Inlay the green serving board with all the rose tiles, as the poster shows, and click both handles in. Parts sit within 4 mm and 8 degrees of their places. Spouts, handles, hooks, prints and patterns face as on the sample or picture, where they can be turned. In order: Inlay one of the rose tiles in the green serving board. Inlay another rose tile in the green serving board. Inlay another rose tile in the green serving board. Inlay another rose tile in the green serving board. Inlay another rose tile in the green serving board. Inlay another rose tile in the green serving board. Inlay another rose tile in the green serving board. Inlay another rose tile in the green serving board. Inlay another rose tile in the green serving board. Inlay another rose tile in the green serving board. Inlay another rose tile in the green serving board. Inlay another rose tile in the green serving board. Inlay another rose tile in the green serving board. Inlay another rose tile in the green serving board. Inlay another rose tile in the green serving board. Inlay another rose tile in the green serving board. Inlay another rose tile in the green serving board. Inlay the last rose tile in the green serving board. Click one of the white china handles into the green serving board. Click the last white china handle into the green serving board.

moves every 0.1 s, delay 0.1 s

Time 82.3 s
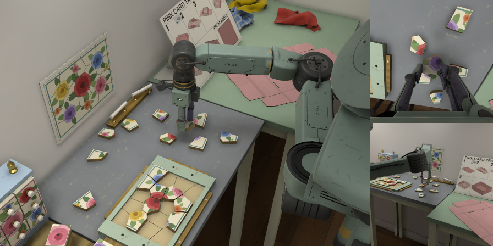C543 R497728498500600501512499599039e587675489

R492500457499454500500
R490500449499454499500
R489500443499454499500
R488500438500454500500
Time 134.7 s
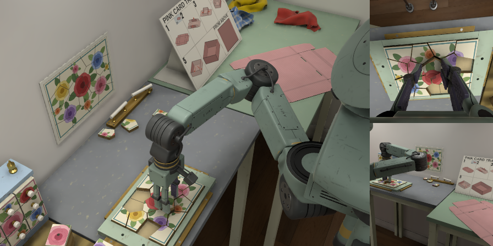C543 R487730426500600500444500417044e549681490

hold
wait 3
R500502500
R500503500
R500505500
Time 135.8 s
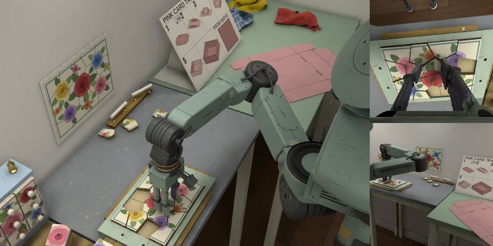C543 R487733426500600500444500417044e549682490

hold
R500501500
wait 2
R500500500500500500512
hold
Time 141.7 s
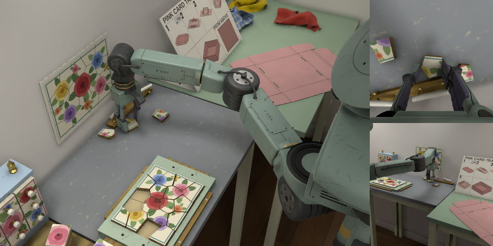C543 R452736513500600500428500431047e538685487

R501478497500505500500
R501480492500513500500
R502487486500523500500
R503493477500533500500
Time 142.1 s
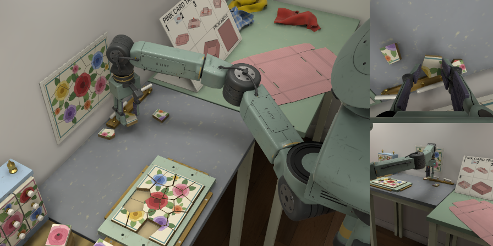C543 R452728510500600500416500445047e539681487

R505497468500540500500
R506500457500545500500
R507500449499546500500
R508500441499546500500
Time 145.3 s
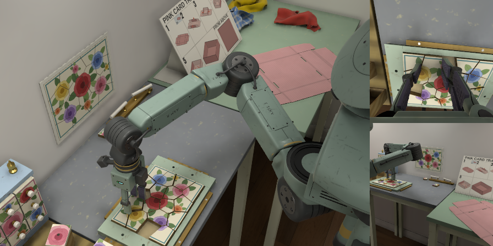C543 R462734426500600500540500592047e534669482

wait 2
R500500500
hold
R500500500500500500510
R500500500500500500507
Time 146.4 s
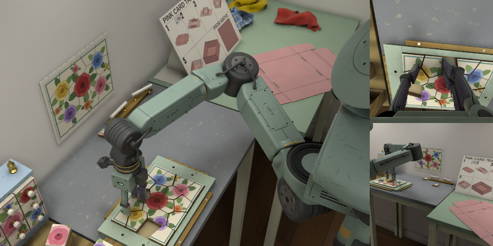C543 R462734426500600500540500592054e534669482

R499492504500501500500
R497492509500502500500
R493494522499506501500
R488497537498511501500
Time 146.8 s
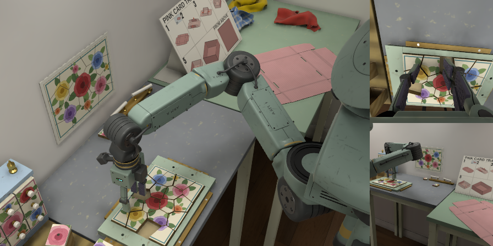C543 R462731429500600500542500591054e536668482

R484499551496518502500
R480500560495525503500
R479500564495531504500
R479500563496535506500
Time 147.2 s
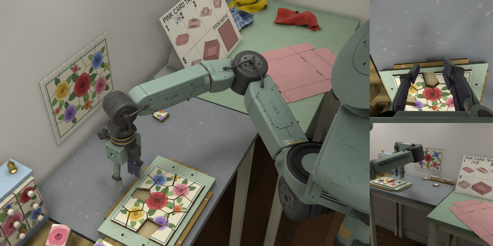C543 R455730451496600494566507575054e543672486

R479501565496538507500
R479501564497537507500
R479502564498533507500
R480503562499528507500
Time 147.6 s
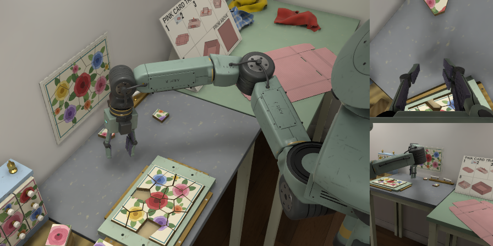C543 R447730478484599494593517532054e547674488

R482504556500522505500
R484504546500516504500
R489503530501509502500
R494501515501504501500
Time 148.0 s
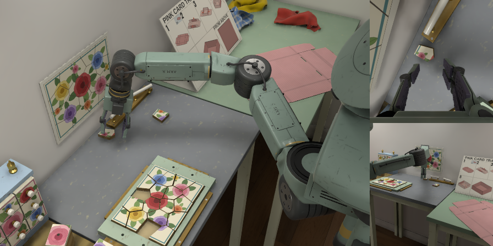C543 R440732500477597498597523503054e544677488

R497500505
hold
hold
hold
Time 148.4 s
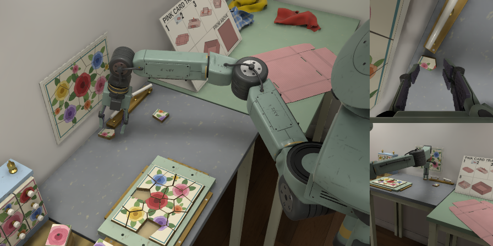C543 R440732502476597499597524502054e543677487

hold
R498501500500500501460
R497502500500500501460
R495503499500500500460
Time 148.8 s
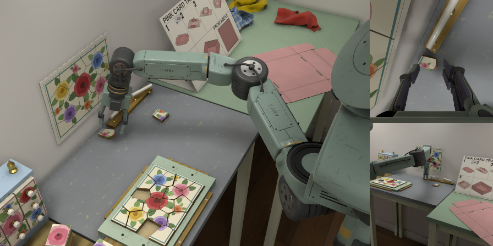C543 R439733502475597499597525502050e543677487

R493504499500500499460
R491505499500500500460
R491506500500500500465
R492507500
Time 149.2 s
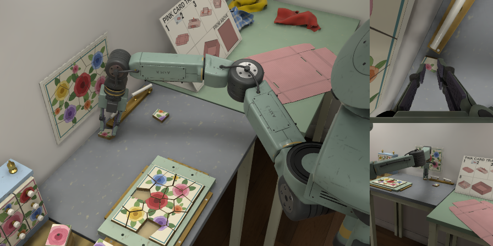C543 R436735502476597499597524502017e539679486

R493507499
R496507500
R499506500
R500504500
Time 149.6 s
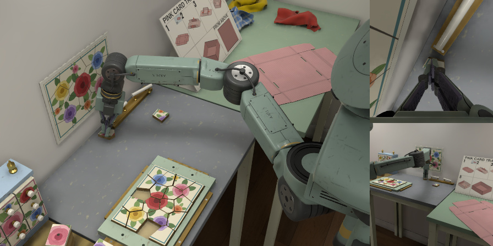C543 R434737502476597499597524502000e537680486

hold
R501503500
R503503500
R508503500
R513503500
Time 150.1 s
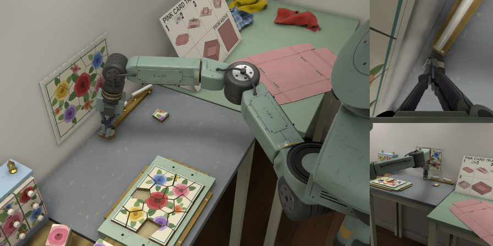C543 R435737502476597500597524502000e539680487

R518503501
R520503502
R520503502
R517503501
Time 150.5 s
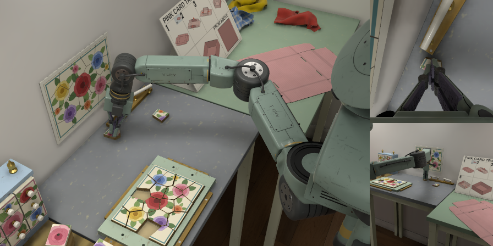C543 R442737502475597500597525502000e546679489

R511503500
R506502501
R503499500
R502496500
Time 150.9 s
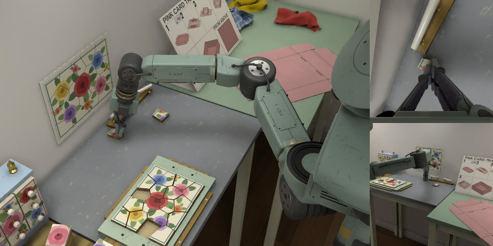C543 R445737502476597500597524502000e549678489

R500493500
R500493500
R500495500
hold
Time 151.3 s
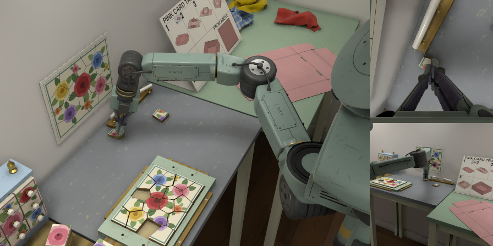C543 R445735502476597499597524502000e549677489

hold
hold
R499500500500499499540
R499500500500498497540
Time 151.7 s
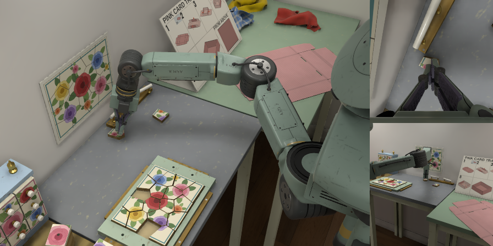C543 R445735502476597499597524502000e549677489

R499500500501496493540
R498499500502493489540
R497498499502491486540
R498498499501492487540
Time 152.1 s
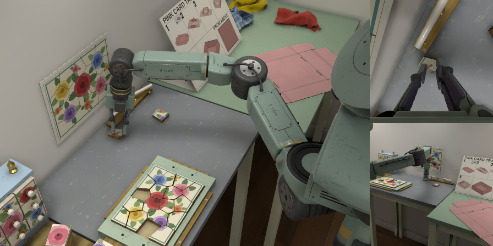C543 R444734502490600499599510511030e539676486

R499498499501494490532
R499499500501497494500
R499499500501499498500
R500500500
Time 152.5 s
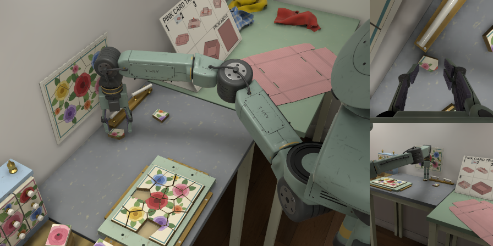C543 R444734502500600500599500517062e532676483

hold
hold
hold
R498500500
R497500500
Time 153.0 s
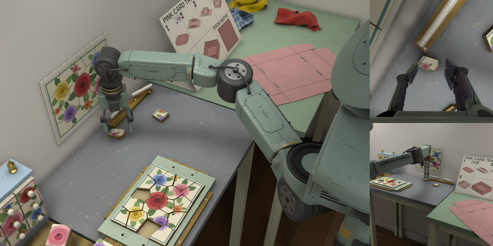C543 R444734502500600500599500517062e532676483

R496501499
R496502500
R496504500
R497507500
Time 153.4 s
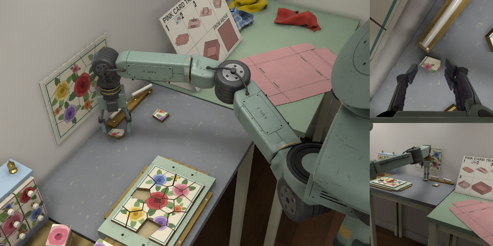C543 R442734502500600500599500517062e530676482

R498508500500499500500
R499509500
R500506500
R501504500
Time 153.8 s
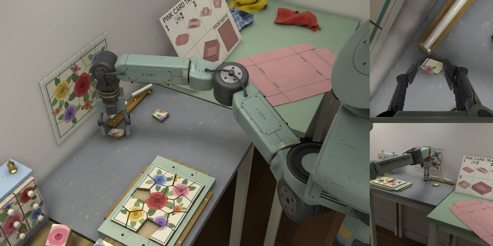C543 R442738502500600500598500518062e530678482

hold
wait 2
R500500500500500500486
hold
hold
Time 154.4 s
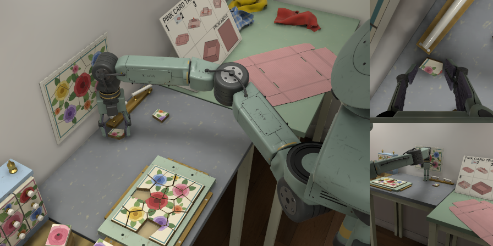C543 R442738502500600500598500518060e530678482

hold
hold
hold
R499500500500500500494
hold
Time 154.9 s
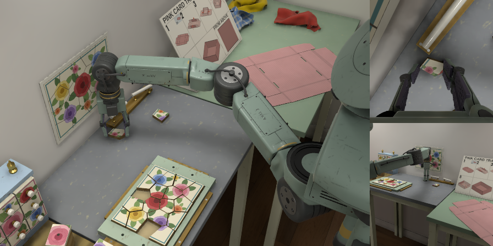C543 R442738502500600500598500518054e530678482

R500500500
hold
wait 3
R500494500
R500488499
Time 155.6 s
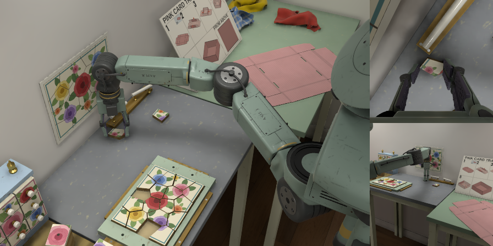C543 R442737502500600500598500518053e530678482

R502481495
R505479488
R511482473
R517487457
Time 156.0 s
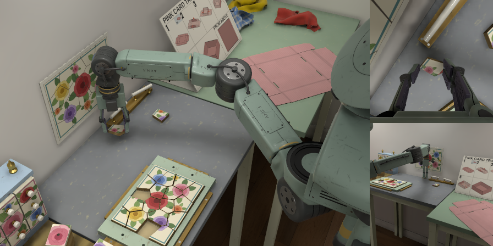C543 R444730496500600500598500518053e533673482

R522494445
R524497439
R525501436e518492504
R524502437e511505506
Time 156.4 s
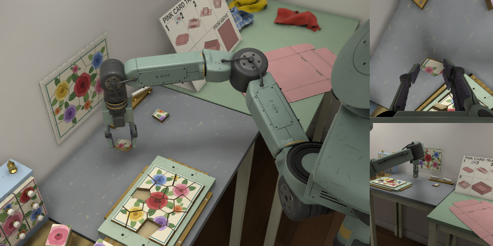C543 R453728472499600501598501518053e543667484

R525503437e506508505
R524504438e502501501
R523505442e499496498
R521505447e496495497
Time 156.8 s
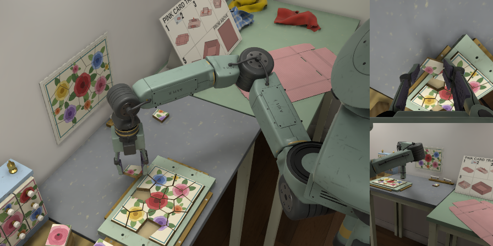C543 R462729446500600501598500518053e544667485

R514504465e495501499
R507502480e495507501
R503501491e497508502
hold
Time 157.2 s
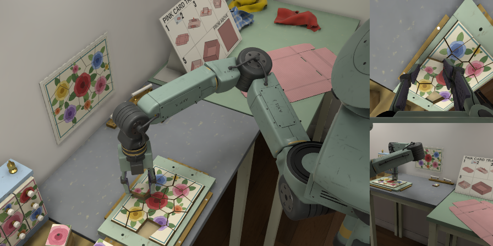C543 R466731436500600500598500518053e543669485

hold
hold
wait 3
R500502500
R499503500
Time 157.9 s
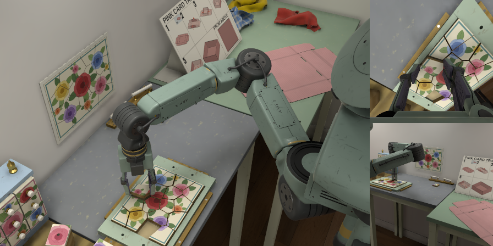C543 R466730436500600500598500518053e543669485

R499505500
R500505500
R500506500
R500505500
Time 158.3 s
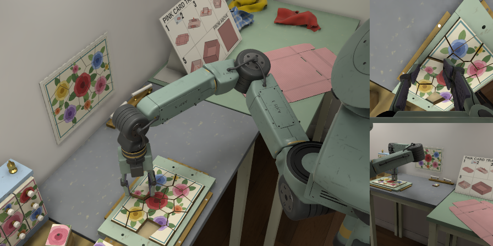C543 R466732436500600500598500518053e542670485

R500504500
R500503500
hold
hold
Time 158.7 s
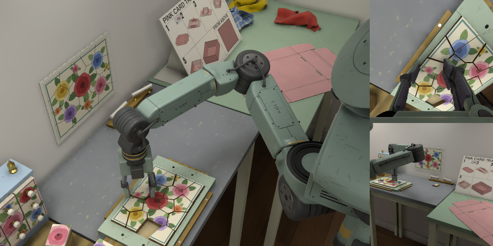C543 R466734436500600500598500518053e542670485

hold
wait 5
R500500500500500500510
R500500500500500500507
hold
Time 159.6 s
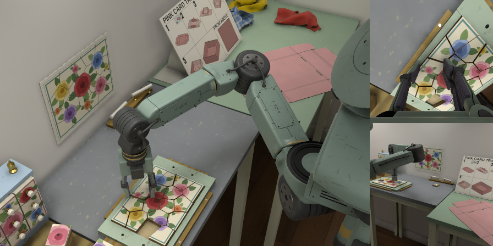C543 R466734436500600500598500518058e542670485

hold
R500499500
R500495500
R500491501
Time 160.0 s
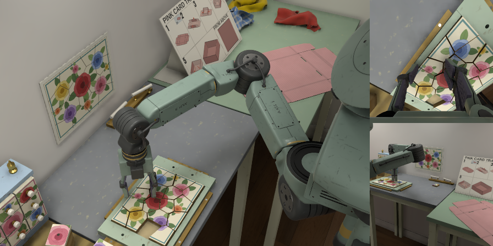C543 R466733436500600500598500518061e542670485

R501488504500501500500
R501489511500502500500
R502492525500504500500
R504496539500506500500
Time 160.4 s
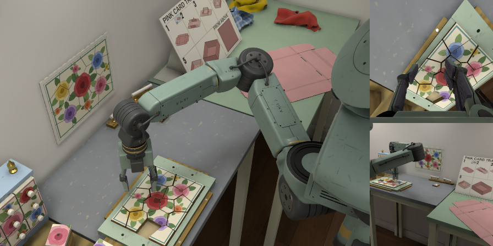C543 R467729441500600500599500515061e546668485

R506498552500510500500
R507499562500513500500
R507500566500517500500
R507501568501520500500e523507506
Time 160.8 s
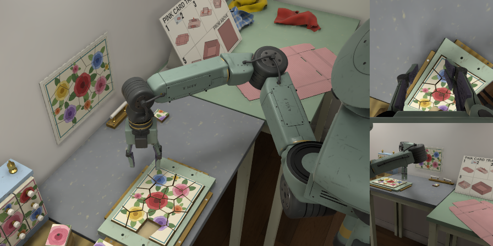C543 R470728465500600499600500497061e557669488

R507501566501521500500e518505504
R507501566501522500500e514502502
R507500567501522500500e509503502
R507503567500520500500
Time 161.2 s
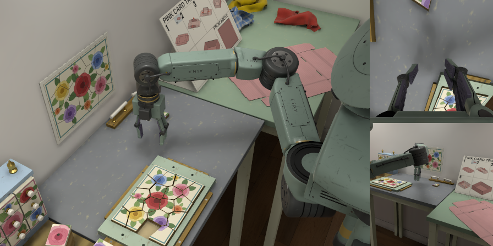C543 R473729493500600500594500466061e564672490

R507506565500517500500
R507509560501513500500
R505510551501509500500
R503509539501506500500
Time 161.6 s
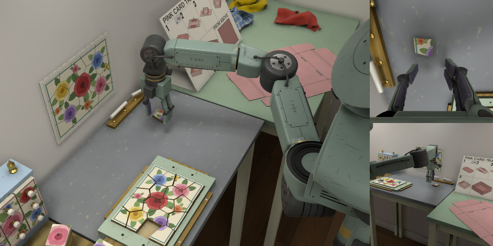C543 R477732518500600499585499448061e563675491

R501506523501504500500
R500503510
hold
hold
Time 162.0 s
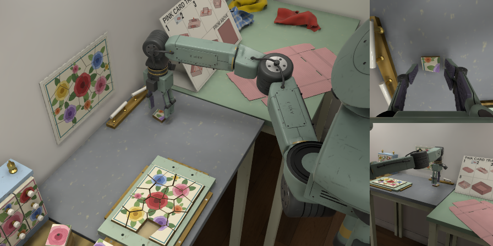C543 R477733524500600499584500445061e561677491

hold
hold
hold
R499504500500499500494
R499508500
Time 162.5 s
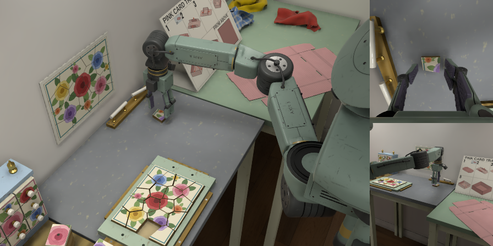C543 R477733524500600500584500445061e561677491

R500510501
R500509501
R500506500
R499504500
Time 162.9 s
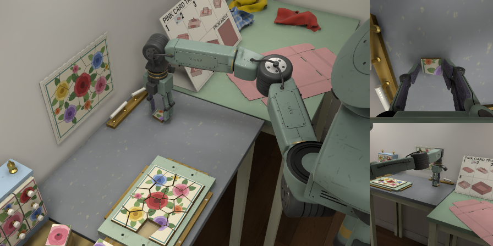C543 R477737524500600500584500446055e561678491

hold
hold
hold
R500500499500500500486
hold
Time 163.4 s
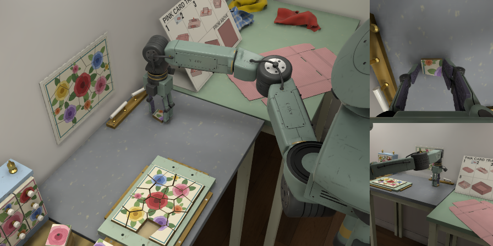C543 R477738524500600500584500446055e561679491

hold
hold
hold
hold
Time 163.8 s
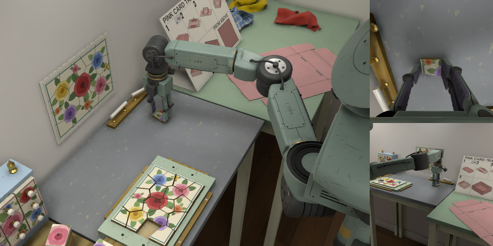C543 R477738524500600500584500446046e561679491

R500500500500500500494
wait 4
R500494500
R500488500
R500481497500499500500
R500479492
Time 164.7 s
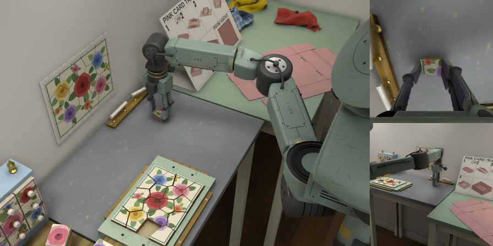C543 R477734524500600500584500446046e561677491

R500481480500496500500
R500488466500494500500
R499493451500489500500
R500497440500485500500
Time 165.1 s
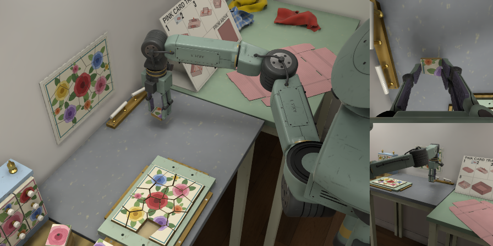C543 R476728511500600501589501454046e565672490

R499500434499479499500
R500500433499474499500
R499500433499469500500e497502500
R499500432499466500500
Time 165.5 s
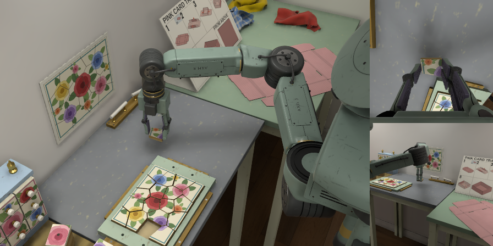C543 R476728483500600501599500488046e566670489

R499501433499463499500
R499500432499461499500
R499500431499461500500
R499500432499464500500
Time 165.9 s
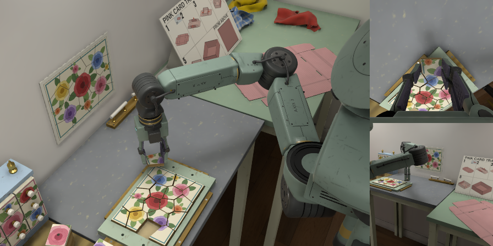C543 R475728455500600501591500541046e559671489

R499501432499467500500
R498501433499472500500e461503492
R499503434499477500500
R499504437499481500500
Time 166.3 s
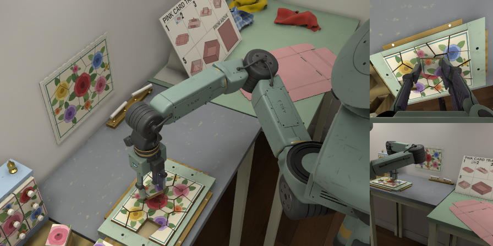C543 R474728427500600501567500574046e543671486

R499505446499487500500
R499505455499491500500
R500503473
R500502486500498500500
